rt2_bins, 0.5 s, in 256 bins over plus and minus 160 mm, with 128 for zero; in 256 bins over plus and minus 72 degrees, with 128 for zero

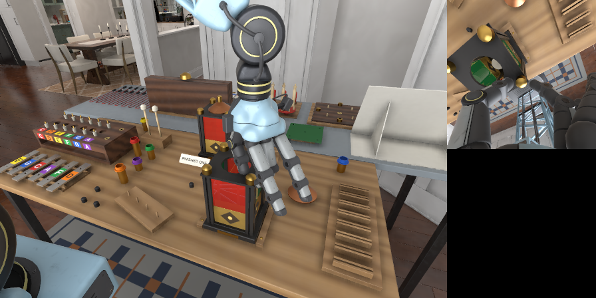R 431 -295 216, 0 1 -100, -68 -73 -1, 32, tips 0 -28 176, 30 124 157, 0 27 178, -30 122 160. Base. Camera 11 -362 541, 81 25 -53, 27 -96 -4

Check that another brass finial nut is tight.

0 153 124 160 128 128 193 202 128 128 128 128 128 128 128 128 128 128 128 128 128 128 128
